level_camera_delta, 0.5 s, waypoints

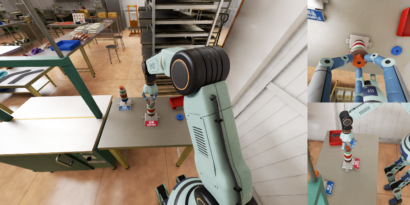R -21 517 516, 0 100 -1, 95 0 -32, 34, tips 0 -25 145, 21 12 146, -22 13 145. Base. Camera 718, 0 72 69, 100 0 0

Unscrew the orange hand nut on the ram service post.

R500501500500474500477t500530483i463479472m537478473
